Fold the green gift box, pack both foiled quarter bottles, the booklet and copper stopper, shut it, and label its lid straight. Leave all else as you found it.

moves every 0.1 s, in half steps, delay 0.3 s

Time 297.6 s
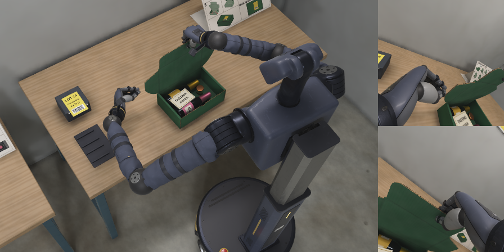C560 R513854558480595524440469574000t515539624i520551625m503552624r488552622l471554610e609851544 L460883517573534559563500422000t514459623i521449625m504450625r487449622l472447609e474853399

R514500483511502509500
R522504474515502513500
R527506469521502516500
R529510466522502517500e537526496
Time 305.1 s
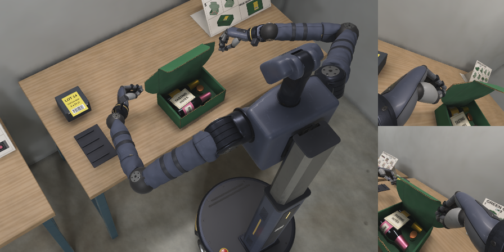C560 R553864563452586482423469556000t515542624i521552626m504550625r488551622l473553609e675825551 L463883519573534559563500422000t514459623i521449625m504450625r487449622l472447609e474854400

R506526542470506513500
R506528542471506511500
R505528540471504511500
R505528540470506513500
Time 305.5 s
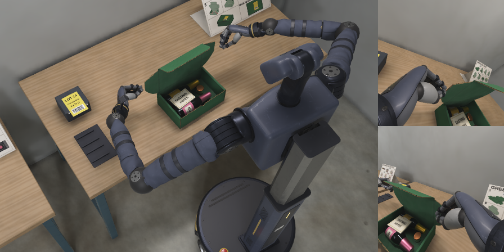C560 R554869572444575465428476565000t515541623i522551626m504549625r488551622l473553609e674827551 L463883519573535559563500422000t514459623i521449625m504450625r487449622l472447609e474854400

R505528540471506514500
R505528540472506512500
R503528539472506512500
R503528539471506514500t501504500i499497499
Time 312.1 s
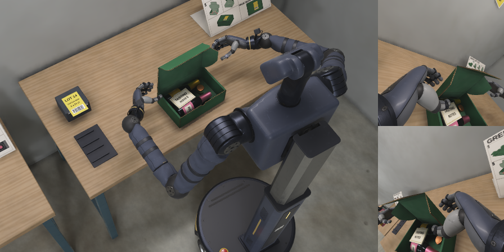C560 R549883574428535440435496576050t514514624i521580625m504579625r488580622l473582609e666855543 L479883519576534556558504419051t515486624i521420625m504421625r488420622l472419609e504883410

R469498521502482497500 L484498535498518503500
R469498521502482497500t500502500 L487498534498520503500
R474498517502484497500 L489498526498516503500
L494500515
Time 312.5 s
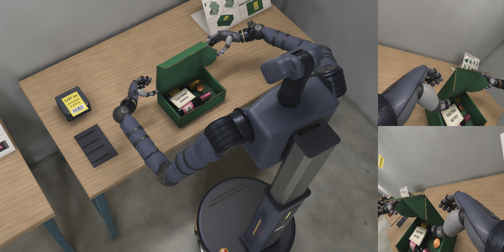C560 R543883579438537431425497566051t515513624i521579625m504579625r488580622l473582609e652854547 L476883526582537543545503411051t515486624i521420625m504421625r488420622l472419609e495879422

Rt500503500 Lt499498500
L503500499500500500500
R500500500t500503500 Lt498497500
hold
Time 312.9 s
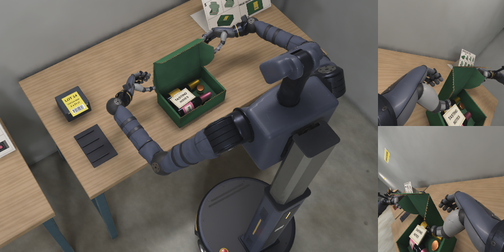C560 R540883581444538427420498560051t515513625i521579625m504579625r488580622l473582609e644853549 L474883530585538537539503408052t516488624i521420625m504421625r488420622l472419609e492877428

Rt500503499 Lt499497500
R499500502
R507500508 L490500497t499497500
R512500519t500503500 L481500493
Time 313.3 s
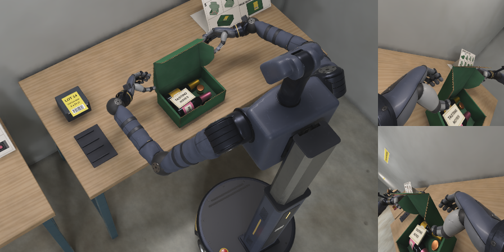C560 R540883581444538427420498560051t515513625i521579625m504579625r488580622l473582609e644853549 L474883529585538537539503408051t515487624i521420625m504421625r488420622l472419609e492877428

R507500525 L475500499
R496500523 L477500508
R494500515t500499500 L486500508
Rt500498500
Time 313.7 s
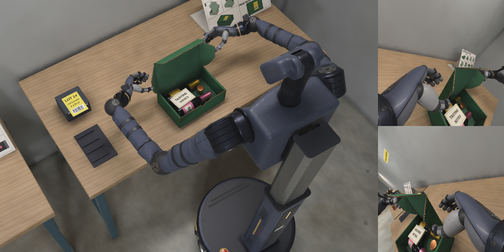C560 R541883584443538427420498561048t515516624i521579625m504579625r488580622l473582609e643852550 L471883529585538537539503408050t514485624i521420625m504421625r488420622l472419609e490875429

hold
hold
hold
L499500502t502497500
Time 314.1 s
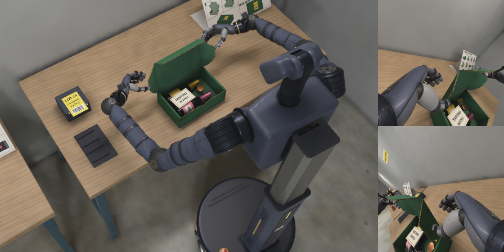C560 R541883586443538427420497560049t515515624i521579625m504579625r488580622l473582609e640852550 L469883530585538537539503408050t513486624i521420625m504421625r488420622l472419609e489874431

hold
L494500494
L490500485
L486500480t502498500
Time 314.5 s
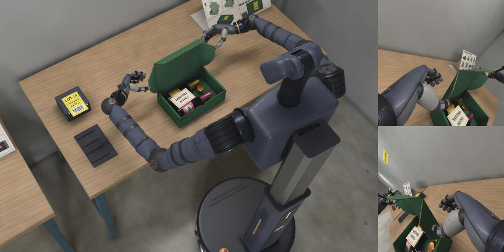C560 R541883586443538427420498560049t515515624i521579625m504579625r488580622l473582609e640852550 L469883530585538537539503408050t514486624i521420625m504421625r488420622l472419609e489874431

L488500481t501500500
L493500489t500502500
L498500496t499502500
hold
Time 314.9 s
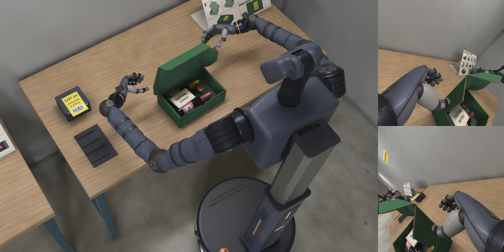C560 R541883586443538427420498561049t515515624i521579625m504579625r488580622l473582609e640852550 L466883526585538537539503408048t516484624i521420625m504421625r488420622l472419609e488874429

hold
L516500516498500499500
R500500496 L534500529495502497500
R496500479497502498500e520498502 L550498529495502497500
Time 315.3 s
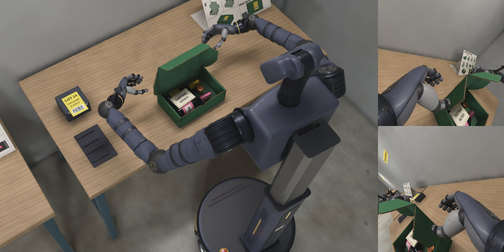C560 R541883586443538427420498561049t515515624i521579625m504579625r488580622l473582609e640852550 L466883526585538537539503408050t515485624i521420625m504421625r488420622l472419609e488874428

R490500457493502496500 L561498519
R488498440498502499500 L567502504502500501500
R492502431505500503500 L567504495507500504500
R493506432509500508500 L562508489512500507500
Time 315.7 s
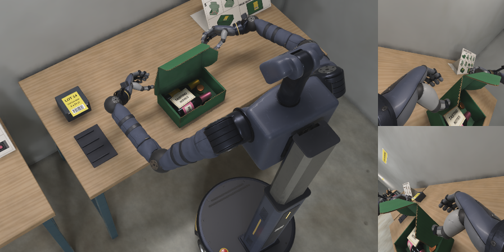C560 R539883581443537426421500561049t515515624i521579625m504579625r488580622l473582609e644852550 L476883531586538535538500407050t515485624i521420625m504421625r488420622l472419609e491876429

R495510437514500512500 L553512484516500512500
R505514452517500514500t501499501 L540516479518500513500
R515520462520500514500 L528520475518500513500t501501500
R520522470520500514500 L524522475518502513500t502501500i500501500
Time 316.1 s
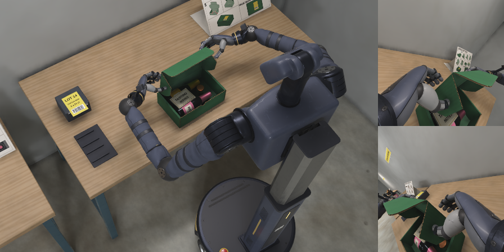C560 R538884567441539430421492561049t514515624i521579625m504579625r488580622l473582609e652856546 L489885529583540538538510408050t514485624i521420625m504421625r488420622l472419609e500883423

R519524474519500515500e524530470 L521526475517502514500
R519526479517500514500 L517528478518500513500
R518526480515500513500t501500500 L515528478516500512500
R514526483514500512500 L513528482515500511500i500502501m500502500
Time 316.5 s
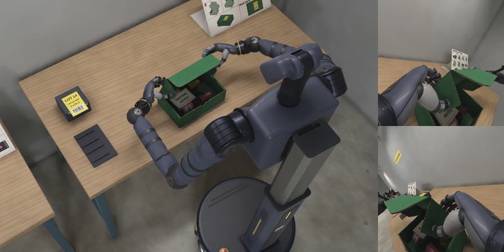C560 R541889560437543436423474559050t515514625i521579625m504579625r488580622l473582609e658863539 L494889524579543544535527410052t514487624i521420625m504419625r488420622l472419609e508886417

R512524486513500510500 L509526484511500509500t502498500i500501500m500501499r500500499l500502500
R510524490511500509500m500499501 L505524487509500508500t501493500i500502500m500502500r500501500l500504500
R508520493509500508500t501502500r500498499 L504522489508502507500t501491499i500503499r500501500
R505514496t501502499r499498499 L503514495505502503500m500503500r500501500
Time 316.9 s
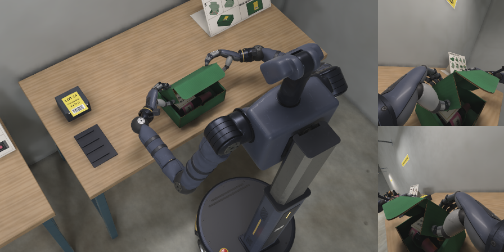C560 R545894557432544441426460555051t515513625i521579625m504580625r488581622l473582609e661870533 L496894520575544550533540415053t515487624i521421626m504419625r488418622l472419609e515889414

Rr499497499 L501506498502500501500t501495500i500503500l500502500
R500502500500500500500 Lt501498500m500503499r499501500l500503500
Rt502502500m500498499 Lt501499500i500501500
Rr500497500 Lt501500500
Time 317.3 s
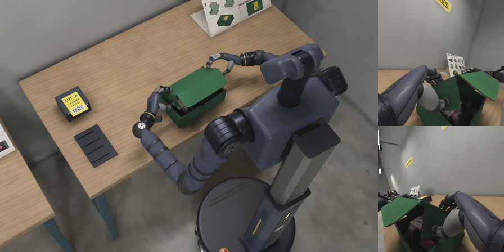C560 R546897556431544443428455553051t515513624i521579625m504580626r487581621l473582609e660872530 L497897519574544551531546417045t515482624i521423625m504419626r488417622l472423609e517890413

R501498503t502498500i500505500m501503499r500502500l500504500 Lt501501500i500499500
R514486515t501496500m501504499r500503500
R528470528501500498500t501496500m500505500r500504500 L500502500m499502500
R531446518507504492500m499502500l500501500
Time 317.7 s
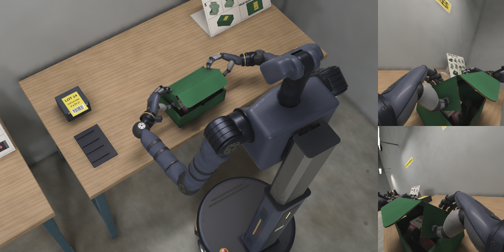C560 R546897556431544443428455552052t515513624i521580625m504580625r487581621l473583609e661872530 L497897519574544551531546416046t514482624i521423625m505420625r487417622l472425609e517890413

R526428499513506485500t499499500e563432534 Lt500501500
R514420476519508479500
R501426462523510476500
R495450465517508482500
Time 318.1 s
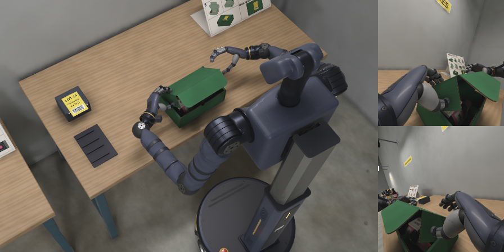C560 R552887559433552447426457552059t516510624i521584625m504584625r487584621l473587609e670863534 L497897519574544551531546416047t515483624i521423625m504420625r487417622l472425609e517890413

R492474474509504492500
R487486479506502494500e494462522 Lm500502500r501500500
R484488479505502491500e488454528
R486488476507502492500e486448529
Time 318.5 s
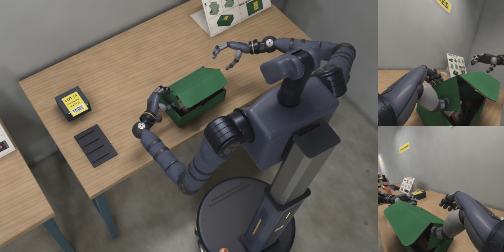C560 R552876553438566459424460551059t515510624i521584625m504584625r487585621l473587609e677844544 L497897519574544551531546416047t514483624i521422625m504420625r487417622l472425609e517889414

R489488475507502492500e490468517
R478492466508502491500e481520501 Lr499500500
R458498453511504488500e463572488
R444504445512506486500
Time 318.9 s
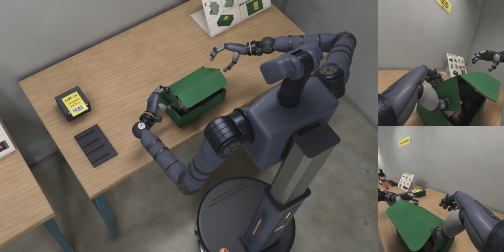C560 R549873548441572463422462550059t515510624i521584625m504584625r487585621l473587609e675835549 L497897519574544551531545416048t514484624i521422625m504420625r488417622l472425609e517890413

R437506438515508486500
R432506433515508486500
R433508431515508486500
R442512441512506486500
